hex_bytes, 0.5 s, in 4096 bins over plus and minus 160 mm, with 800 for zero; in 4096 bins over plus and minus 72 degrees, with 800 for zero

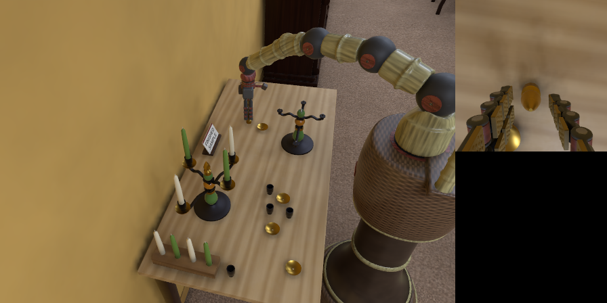R 51 1116 1417, 0 100 0, 8 0 100, 44. Base. Camera 1177, -4 70 71, 100 5 0

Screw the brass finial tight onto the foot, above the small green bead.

7FB80098A800800800F7D800800800
